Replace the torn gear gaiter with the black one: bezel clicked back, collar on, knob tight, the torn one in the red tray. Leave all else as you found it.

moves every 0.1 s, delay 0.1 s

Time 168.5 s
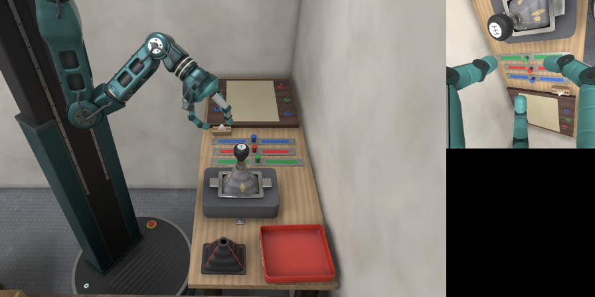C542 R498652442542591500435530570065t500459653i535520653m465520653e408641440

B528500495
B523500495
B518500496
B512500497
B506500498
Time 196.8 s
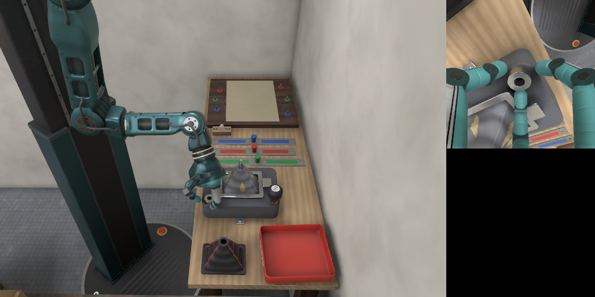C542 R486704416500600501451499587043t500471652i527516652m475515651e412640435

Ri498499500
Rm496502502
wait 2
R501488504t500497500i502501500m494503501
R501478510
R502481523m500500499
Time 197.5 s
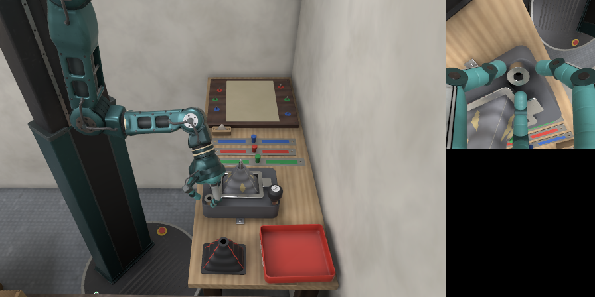C542 R486699418500600500451500587049t500469652i527516652m469518653e412640434

R503491534m503498499
R503503532
R502513523m503499500
R502516512
R501515503
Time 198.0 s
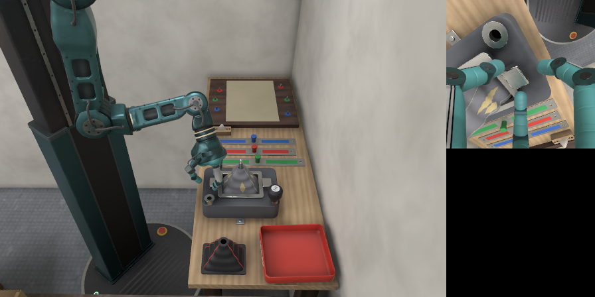C542 R487701432500600500451500587048t500468652i528516652m472516652e415641432

R500510500
hold
Rt500499501
Rt500501501i498499500m501499501
Rt500504500i496498500m503498500
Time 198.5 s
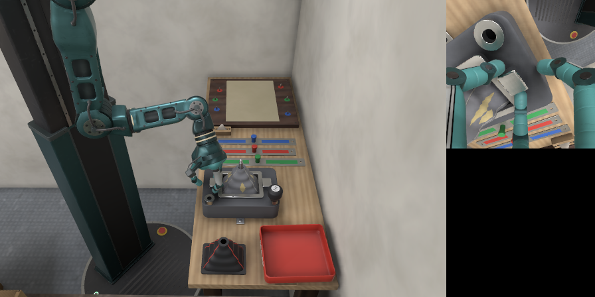C542 R487703432500600501451499587046t500469652i528516652m474515652e415641432

Rt500505500m504498500
Rt500505500i496498500m499500500
Rt500499500i496498500m499500500
Ri496498500
Ri496498500
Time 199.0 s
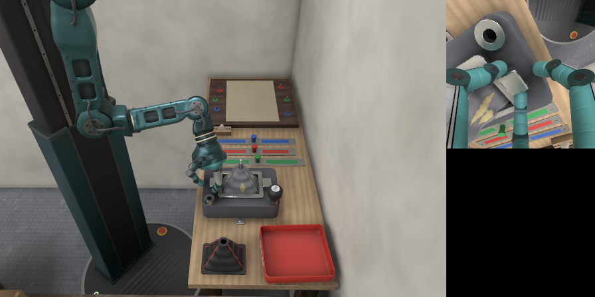C542 R487703432500600501451499587040t500471653i522513652m474515652e415641432

Ri496498500
Ri496498500
Rt500501500i496498500
Ri496498500
Ri496498500
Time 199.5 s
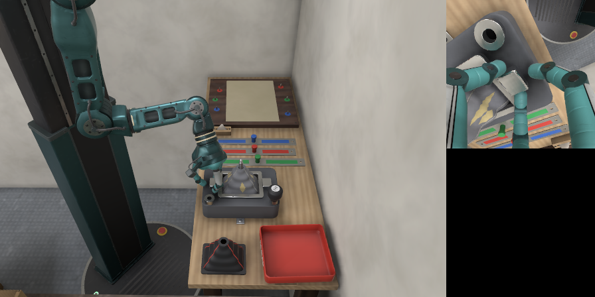C542 R487703432500600501451499587036t500470653i517510652m475515652e415641432

Ri496497500
Ri496497500
Ri495497500
Ri495497500
Ri495497500
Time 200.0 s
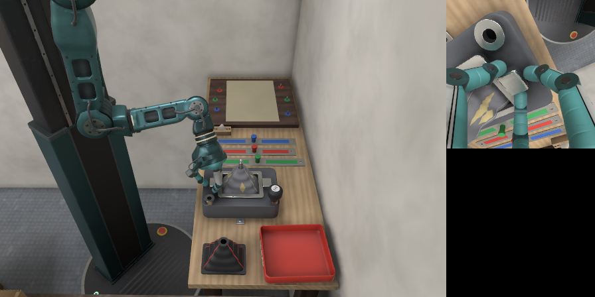C542 R487703432500600501451499587030t500471653i510506653m475515652e415641432

Ri495497500
Rt500502500i498499499m501499500
Rt500517493i481489486m520489491
Rt500531484i466481467m536479476
Rt500531482i465480464m538478473
Ri466480466
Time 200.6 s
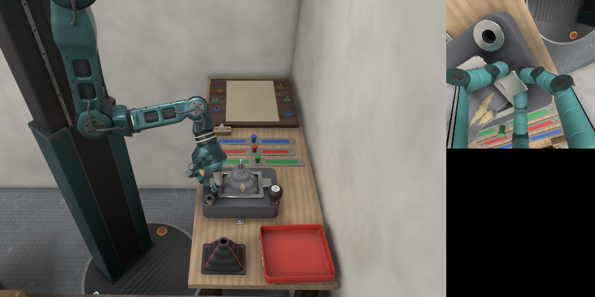C542 R487704432499600500451499587023t500474651i506503651m476514651e415641432

Rt500533480i464479461m541477469
Rt500536478i461478456m544475464
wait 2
R501493500
R501486500
R500480500
R499477500i462479458
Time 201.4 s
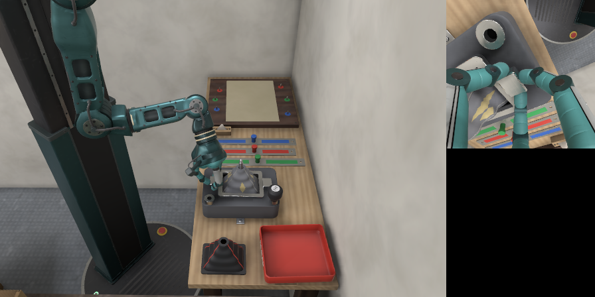C542 R487700432500600500451499587022t500475651i505503651m477514651e414641432

R499469500t500532482i466481466m539478471
R500461500500499500500t500529484i468482469m537479474
R500454501500497500500t500533481i465480464m541477469
R499452504500494500500t500536478i462479458m544475464
R496458516500490500500m544475463
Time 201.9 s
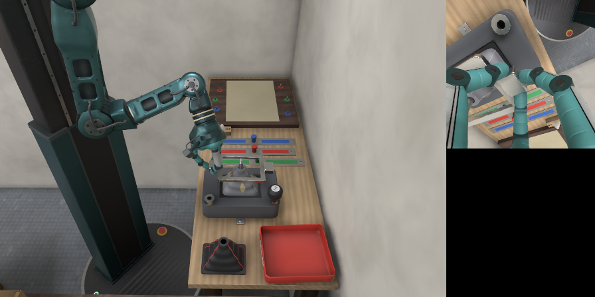C542 R487682432500600500450500586022t500475651i505503651m476514651e416641432

R493470530500487500500
R490493540500485501500
R489515544500485501500
R489529542500486500500
R490535539501486500500
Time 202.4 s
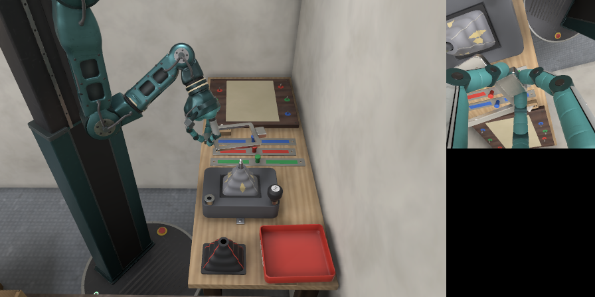C542 R482674451500600499429500570022t500475651i505503651m477514651e418641429

R490540535501489500500
R491543532501493500500
R493545529
R494545526501499500500t500536477i463479459
R495543519
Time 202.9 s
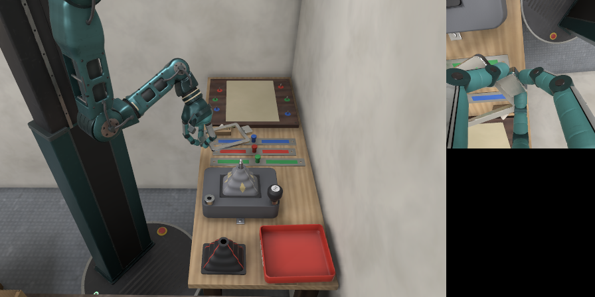C542 R477696469500600499419500559022t500475651i505503651m477514651e421641429

R496539512
R498532506
R499526502
R500520501
R500515500t500528485i469483472m536480475
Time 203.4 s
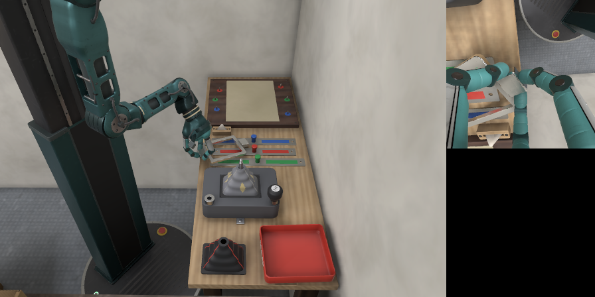C542 R475714474499600500419500559022t500475651i505503651m477514651e423641432

R500508500t500510496i488493492m514492494
Rt500499500i501500500m500500501
Rt500499500m499500500
Rt500499500i501500500m499501500
Rt500499499i501501499m499501499
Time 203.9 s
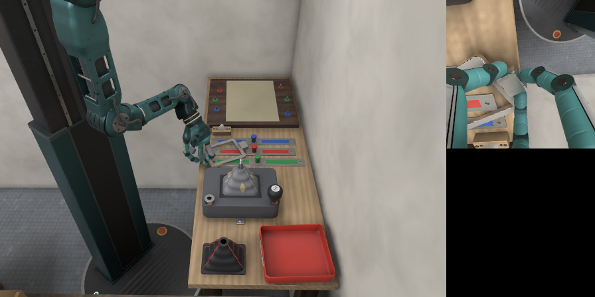C542 R475718474500600500419500559028t500472652i507504652m474515652e424641433

Rt500495500i506503500m496502500
Rt500493500i512507500m495503500
Rt500495501i516509501m496502501
Rt500499501i514508501m499501501
Rt500502501
Rt500504500
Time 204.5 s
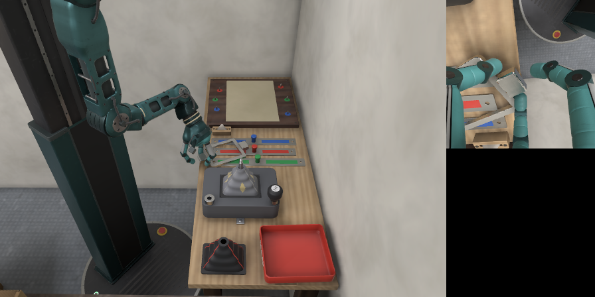C542 R475718474500600500419500559047t500465652i522513652m470518652e424641433

Rt500503500i502501500
Rm501499500
hold
R500498500t500496500i504502500m498501500
R500488499502502497500t500491500i509505500m492504500
R501477497504504495500t500486500i513508500m488507500
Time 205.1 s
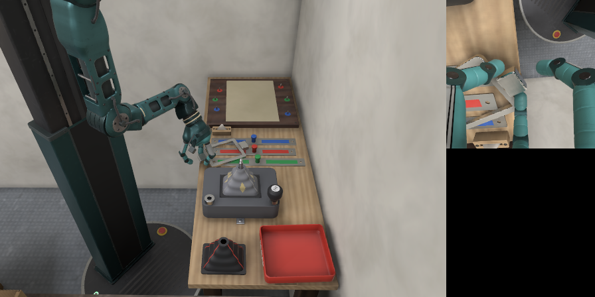C542 R475716474501600501420500560054t500465652i529517652m468518653e423641432

R503469492506507492500t500487500i512507500m489507500
R506464488508509489500m494504500
R509461483508511488500
R513460478507512488500
R516460475505512491500
